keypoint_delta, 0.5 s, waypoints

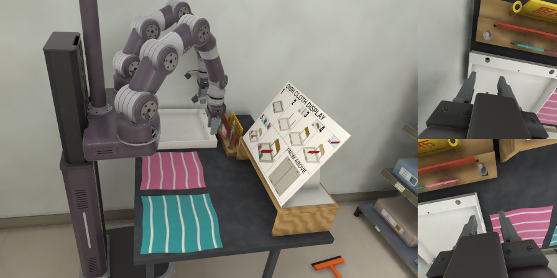R 76 640 1151, -1 100 0, 20 0 -98, 50. L 23 636 1451, 0 100 1, 20 0 -98, 50. Base. Camera 767, 5 52 85, 100 -9 0

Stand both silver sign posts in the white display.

R593523510501500500500500500 L581528533 B500500500
